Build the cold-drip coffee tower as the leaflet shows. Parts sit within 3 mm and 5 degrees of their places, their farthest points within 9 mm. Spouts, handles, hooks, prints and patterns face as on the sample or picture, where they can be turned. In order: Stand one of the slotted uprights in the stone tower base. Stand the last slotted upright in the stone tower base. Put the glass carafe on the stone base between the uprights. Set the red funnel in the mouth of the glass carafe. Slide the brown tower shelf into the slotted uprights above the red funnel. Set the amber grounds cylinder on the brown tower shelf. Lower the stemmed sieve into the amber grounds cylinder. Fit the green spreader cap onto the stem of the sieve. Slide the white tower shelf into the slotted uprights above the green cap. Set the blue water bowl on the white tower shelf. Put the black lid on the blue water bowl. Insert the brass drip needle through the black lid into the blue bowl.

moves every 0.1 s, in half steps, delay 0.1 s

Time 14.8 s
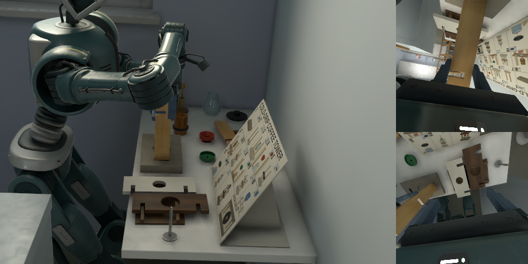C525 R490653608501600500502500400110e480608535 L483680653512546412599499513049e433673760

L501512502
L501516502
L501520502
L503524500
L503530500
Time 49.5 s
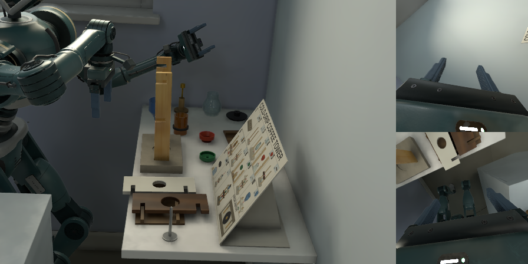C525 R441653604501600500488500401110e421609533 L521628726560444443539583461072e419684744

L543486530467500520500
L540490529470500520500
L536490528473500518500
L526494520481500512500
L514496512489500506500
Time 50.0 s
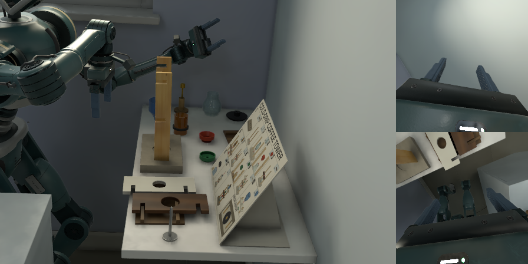C525 R441653604501600500488500401110e421609533 L531625733569442457526576440072e423681743

L506498505
hold
hold
hold
L501500502498500501500
L509500508492498503500
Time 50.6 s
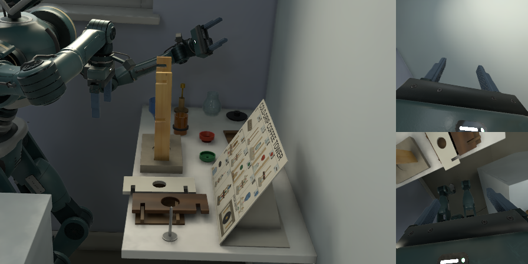C525 R441653604501600500488500401110e421609533 L532625734570442459525574438072e424681743

L521498521482496509500
L538496536471494515500
L553500550459494522500
L566510563448492527500e524480499
L572522573440490534500
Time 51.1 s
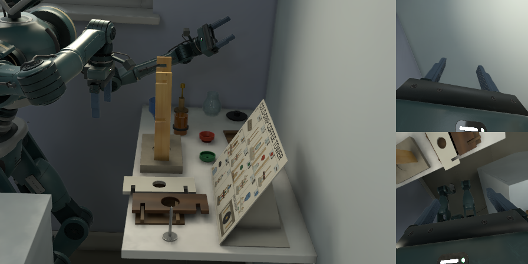C525 R441653604501600500488500401110e421609533 L543625745581444481519555419072e429678742

L573536578434488538500
L573552575428488541500
L568566569425486543500
L556576560425486543500
L543584550429486542500
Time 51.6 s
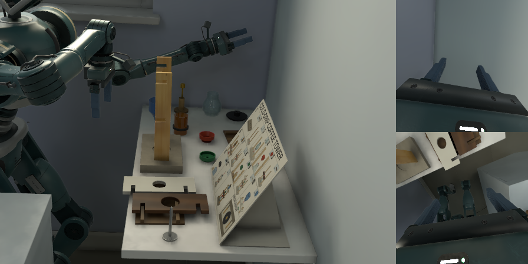C525 R441653604501600500488500401110e421609533 L561639764595478520521500402072e437670741

L531584537435486540500
L518576524442486537500
L510568513452486532500
L502554506462488526500e516480495
L500538503473492518500e510482503
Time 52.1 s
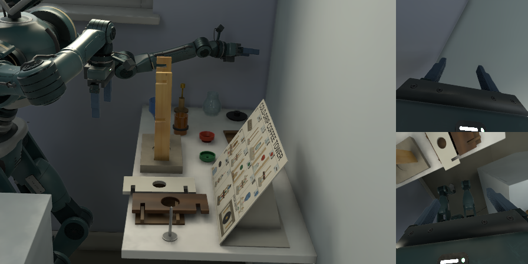C525 R441653604501600500488500401110e421609533 L565659770592521534539462416072e443664739

L498522504486496511500
L499510498494500505500
hold
hold
hold
L494512505499496508500
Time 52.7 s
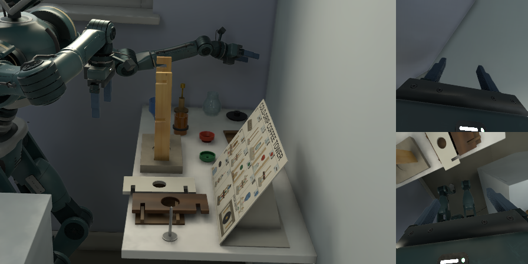C525 R441653604501600500488500401110e421608533 L565661771590528533543458420072e443662740

L485528509498492517500
L476542511494490525500
L468554514493488530500
L463558514493486533500
L457558513491486535500
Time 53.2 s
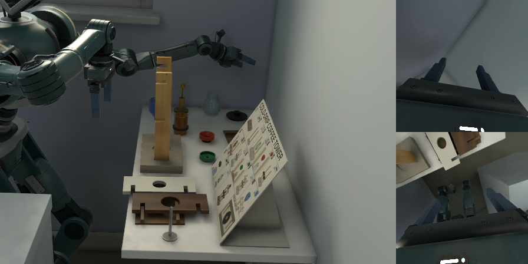C525 R441653604501600500488500401110e421608533 L559671774579547539557465426072e443662740

L455554510490486536500
L449550509492486536500
L445548504492486536500
L442546504491486535500
L440540504491486535500
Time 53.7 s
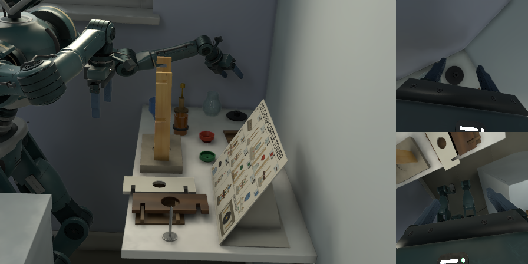C525 R441653604501600500488500401110e421608533 L545685776554572544576482437072e443662740

L435536504494486535500
L441530505496488531500
L452524504497490525500
L470516503498494517500
L481508502497496510500
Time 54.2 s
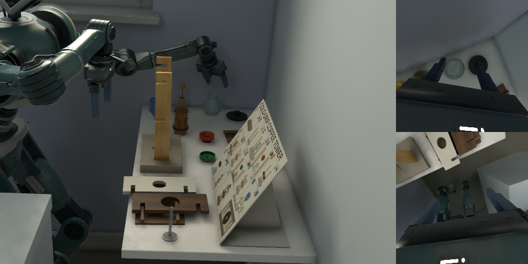C525 R441653604501600500488500401110e421608533 L530693777527585545585501447072e443662740

hold
hold
hold
hold
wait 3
L500516500
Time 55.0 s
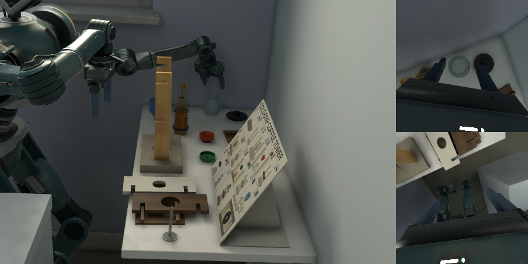C525 R441653604501600500488500401110e421608533 L528694777524586544585502448072e443662740

L500534500
L500544500
L500544500502502499500
L500534500
L500522500
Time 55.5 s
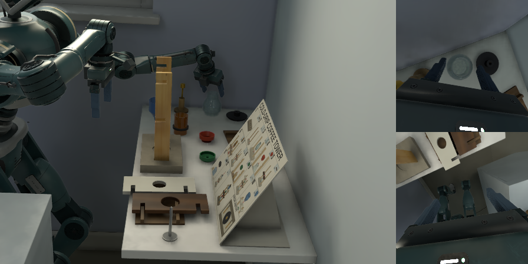C525 R441653604501600500488500401110e421608533 L528704777525586544585502447072e441666739

L500508500
hold
hold
L500500500501498502473
hold
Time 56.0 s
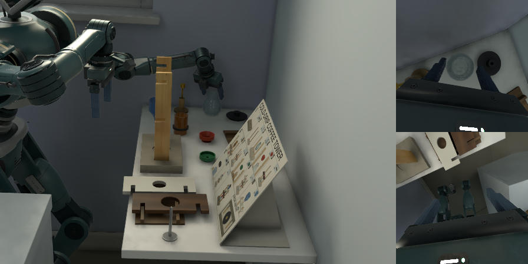C525 R441653604501600500488500401110e421608533 L528705777525586545585503448066e441666739

L500500500500500500500
hold
hold
L500500500
L500500500500500500495
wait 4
R500496500 L500496500
R500486500e500486500 L500486500e499484506
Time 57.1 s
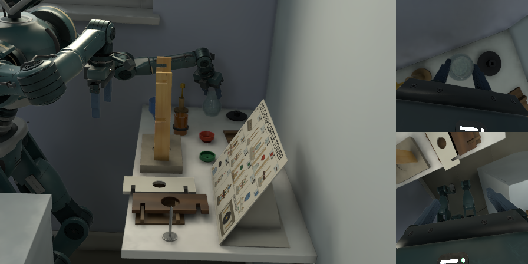C525 R441652604501600500488500401110e421608533 L528705777525586545585503448050e441666739

R500472500e500470500 L500470500e498466504
R500458500e500458500 L500454500e500456500
R500448500e500454500 L500446497e500454500
R500446500e498454501 L502446499e501454502
R500454500e500456500 L500452500e501458502
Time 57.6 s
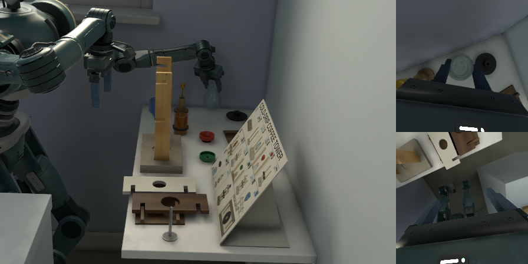C525 R441642604501600500488500401110e421598533 L528694777525586545585503448049e442655740

R500460500e500460500 L498460501e500460500
R500460500e500458500 L500458500e500458500
R500458500e500458500 L500458500e500458500
R500460500e500460500 L500458500e500460500
R500462500e500462500 L500460500e500460500
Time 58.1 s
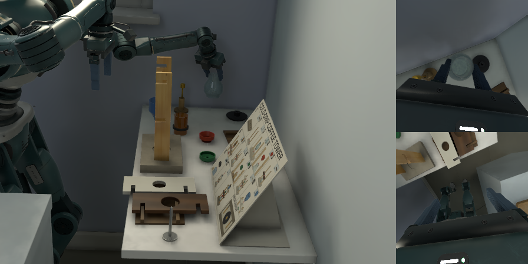C525 R441630604501600500488500401110e421586533 L528683777525586545585503448049e442644740

R500462500e500460500 L500462500e500460500
R500470500e499462498 L500470500e499462498
R499484498e500476497 L500484500e499474498
hold
R500500500
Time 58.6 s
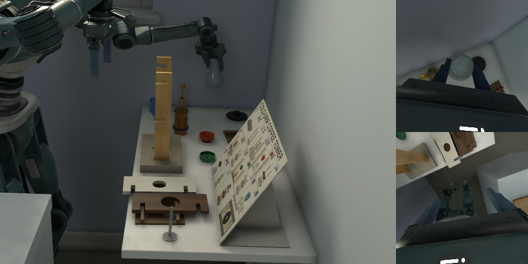C525 R441623604501600500488500401110e421579533 L528675778525586545585503448049e441636740

hold
hold
L498496497
L482496483500502500500
L466496468500506500500
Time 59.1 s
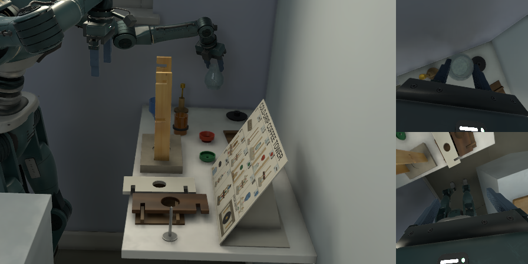C525 R441623604501600500488500401110e421579533 L528675777525586545585503448049e440638740

L445500449500508500500
L432504434500510500500
L425508426501512502500
L424510425501514502500
L426512423500514503500
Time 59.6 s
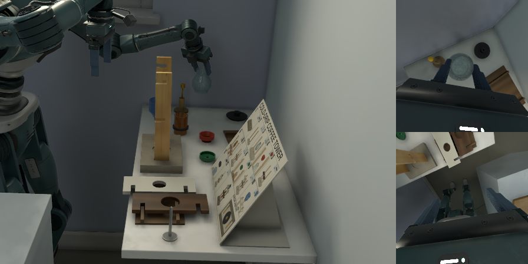C525 R441623604501600500488500401110e421579533 L512676760529586543580503440049e423652745

L426512423500514503500
L426512423500516503500
L427512422501516502500
L428512419500516500500e450522501
L428512419498518501500
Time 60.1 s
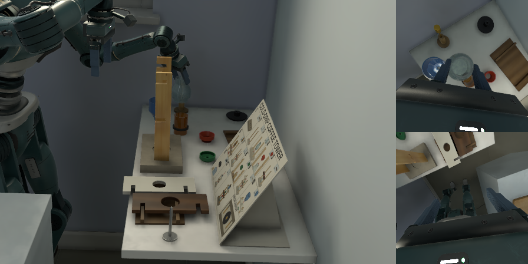C525 R441623604501600500488500401110e421579533 L492679739534586538570504429049e407660745

L429514421500520503500
L431514420500520500500
L431514417500520500500
L433514416498522501500
L433516416498524501500
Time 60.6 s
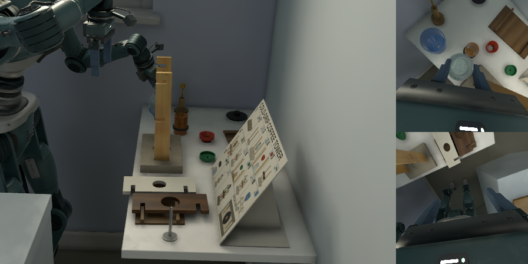C525 R441623604501600500488500401110e421579533 L474683717540586531555504417049e396664743

L435516416500524500500e470510490
L443516410500526500500e482510483
L460518405498526501500e494516472
L494522404497526500500e515518458
L529524407497528500500e537518454
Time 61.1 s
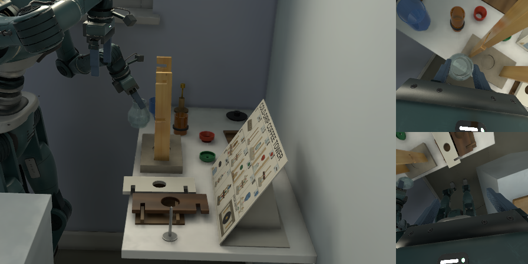C525 R441623604501600500488500401110e421579533 L460688693546586520534503406049e393668736

L561522422497530500500e554510459
L580518441500530500500e561500468
L581512461500526500500e555492480
L567508476497520500500e544490489
L546504487497512500500
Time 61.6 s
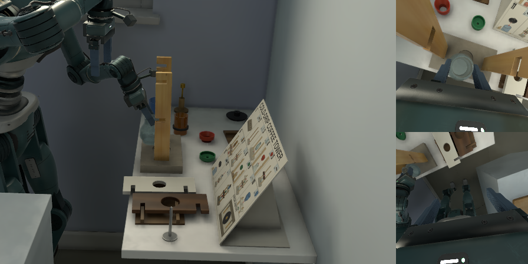C525 R441623604501600500488500401110e421579533 L477693676549587507510503400049e407668728

L526500495499508498500
L512500499
hold
hold
L500498500
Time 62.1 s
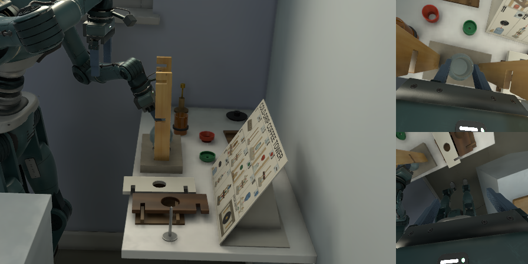C525 R441623604501600500488500401110e421579533 L482694675550586504505502400049e409668728

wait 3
L502512499
L503526500501500502500
L500526500
L500518500
L500510500
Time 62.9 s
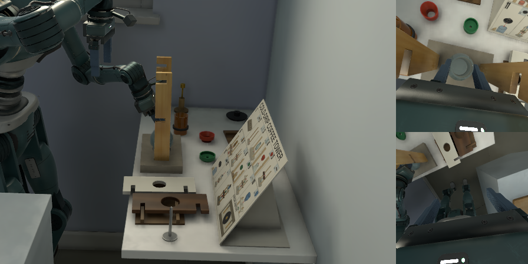C525 R441623604501600500488500401110e421579533 L482698674550587504504502400049e408668727

hold
hold
L500502500500500500511
hold
hold
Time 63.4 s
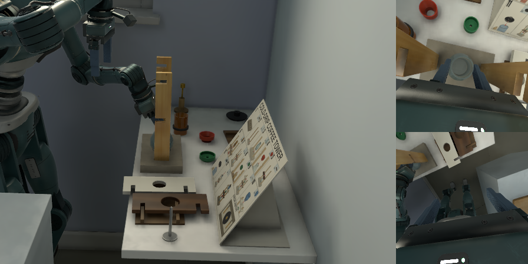C525 R441623604501600500488500401110e421579533 L482699675550587504505502400060e408668727

hold
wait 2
L500482500
L500466500
L499466498
L499476498
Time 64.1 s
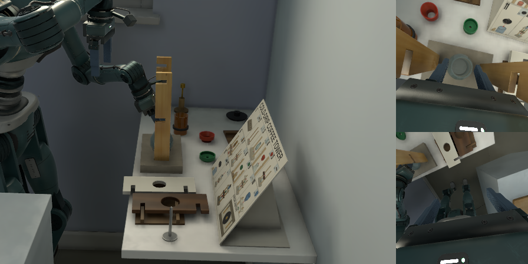C525 R441623604501600500488500401110e421579533 L482695675550587504505502400061e409668727

L500488500
hold
hold
L502500499e515488516
Le538470536
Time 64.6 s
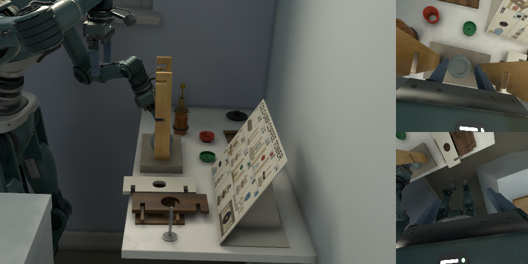C525 R441623604501600500488500401110e421579533 L482693674550587504505502400061e411667728

L500500500e551456549
L499500498e555450548
Le555446541
Le552442535
Le550440529
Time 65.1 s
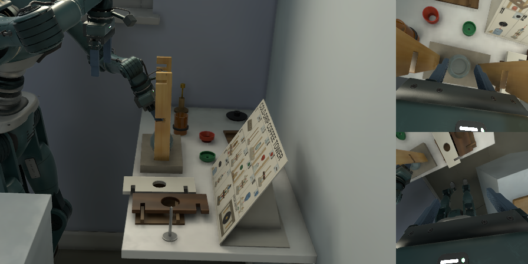C525 R441623604501600500488500401110e421579533 L482692674550586505505503400061e425653740

L499500498e550440525
Le547440519
L499500498e545440513
Le542440508
Le541438504
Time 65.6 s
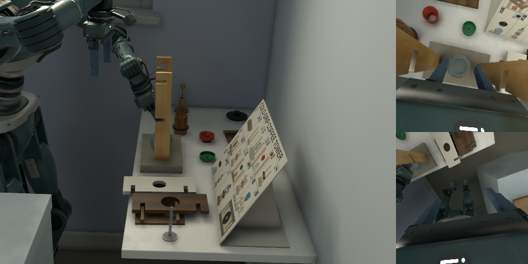C525 R441623604501600500488500401110e421579533 L482693674550586505505502400061e437637744

Le540436499
L499500498e539436495
Le537438489
Le536434485
L497502500e534434479
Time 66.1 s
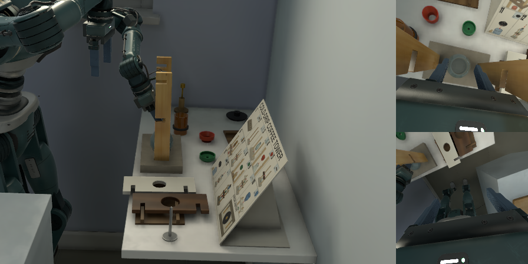C525 R441623604501600500488500401110e421579533 L483693674550586504505502400061e448620742

L497502500500500503500e532434476
Le530434470
L500500500501500502500e529430460
Le527428454
Le521442459
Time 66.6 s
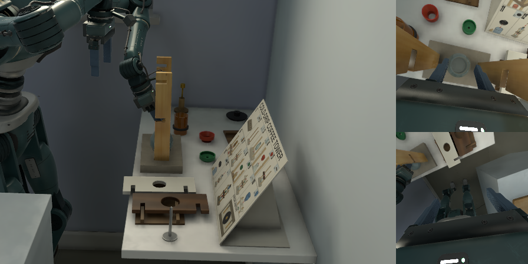C525 R441623604501600500488500401110e421579533 L482693674550587504505502400061e456601733

hold
L498500501
hold
hold
hold
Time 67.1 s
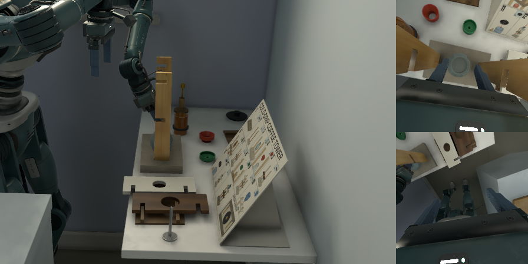C525 R441623604501600500488500401110e421579533 L482693674550587504505502400061e457598730

L499478498
L499452498e490490523
L498422497500502500500e482486542
L493406498e481472537
L493396498502502499500e484448525
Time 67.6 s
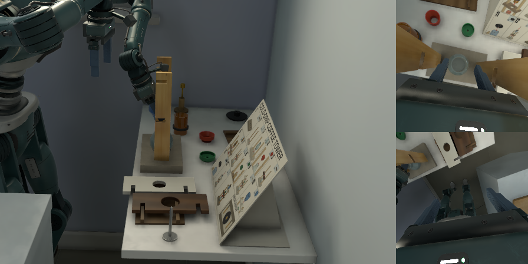C525 R441623604501600500488500401110e421579533 L482680674549587504504502400061e454593737

L493396498502502499519e483440518
L496394498e479436519
L497396502500502500500
L503396508
L512400519
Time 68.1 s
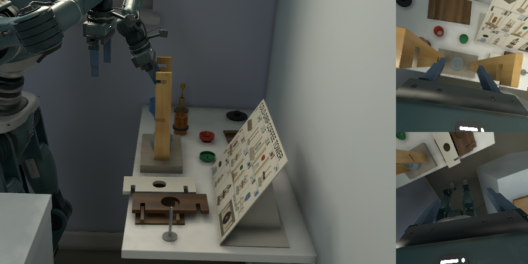C525 R441623604501600500488500401110e421579533 L481652674550587503503502400080e447578743

L528414536502502499500e461466541
L545432551e459480545
L558466566e461504551
L567498574e467524548
L569522576500502500500e472530542
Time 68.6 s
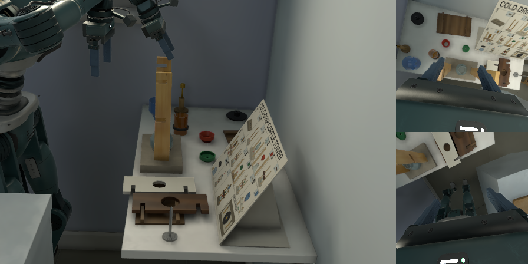C525 R441623604501600500488500401110e421579533 L491635687550587503502503400080e437576755

L565540571e482532529
L562556564e490532520
L558568556e499532511
L551578547499502498500e505532504
L545586539
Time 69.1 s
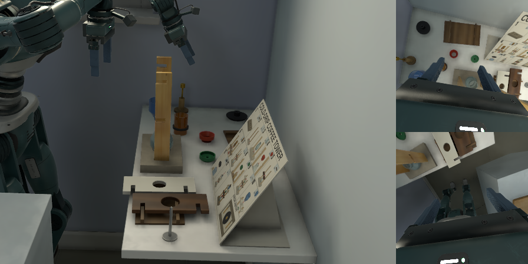C525 R441623604501600500488500401110e421579533 L508649705550587503500503400080e435584760

L539592531
L534596522
L531600514500502500500
L526602510e527540476
L523604507499502498500e529542472
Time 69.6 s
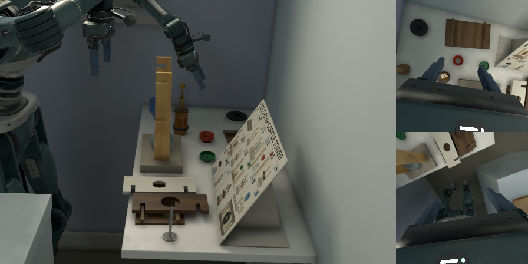C525 R441623604501600500488500401110e421579533 L517674712550587502499503400080e441595756

Re500504500 L520604503e528546468
L517606499e526554465
L515600496e525554460
L512586496
L509568495500502500500
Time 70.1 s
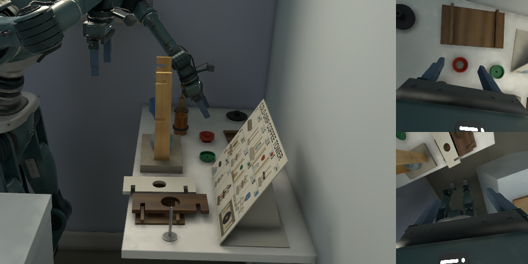C525 R441623604501600500488500401110e421579533 L522702713550587501498503400080e448609746

L505544496
L502524499
L502510499
hold
hold
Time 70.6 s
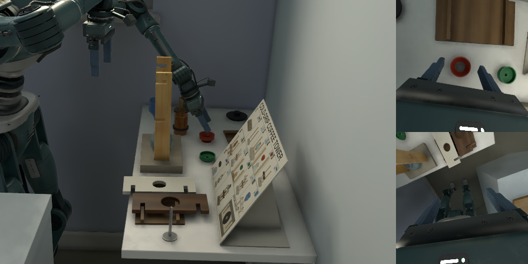C525 R441623604501600500488500401110e421579533 L523711712550587501497503400080e449613743

hold
hold
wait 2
L498516501
L497532502
L496542501498500501500
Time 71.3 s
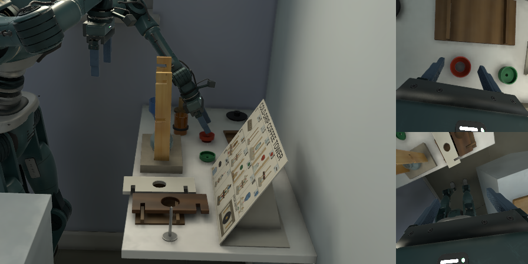C525 R441623604501600500488500401110e421579533 L523714713550587501497503400080e449616742

L500540500
L500532500
L500520500
L500510500
hold
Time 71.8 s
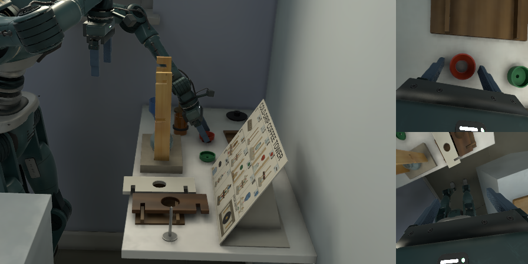C525 R441623604501600500488500401110e421579533 L522721713550587500496502400080e449621739

hold
L500498500500498500473
hold
hold
hold
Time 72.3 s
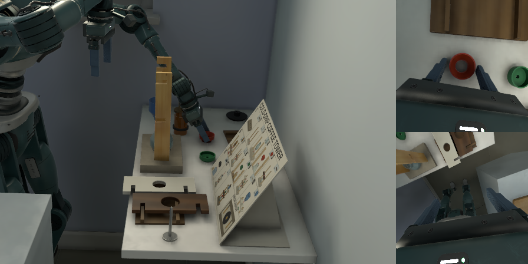C525 R441623604501600500488500401110e421579533 L522721713550587500497502400060e449621740

hold
hold
hold
L500500500500500500495
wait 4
L500476500e503478508
L502448499e502460519
L505420496e500446526
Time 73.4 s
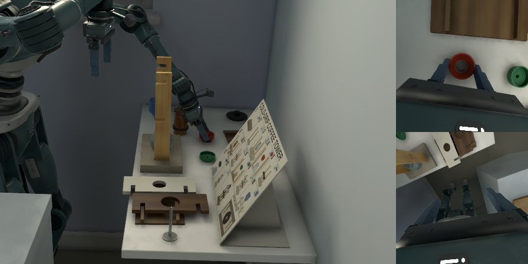C525 R441623604501600500488500401110e421579533 L523717713550587501497502400057e449616741

L505402494e494438532
L508390491501502502500e495434526
L509390488501502504500e496436518
L512390486499500506500
L510394487502500506500
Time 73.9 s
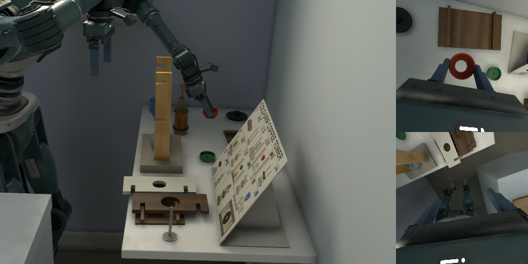C525 R441623604501600500488500401110e421579533 L525690710548588500497502400057e448600748

L512390486502500506500
L511390484501500504500e497450500
L509390483499500506500e496452498
L503392480500500507500e498456494
L497394477e497454492
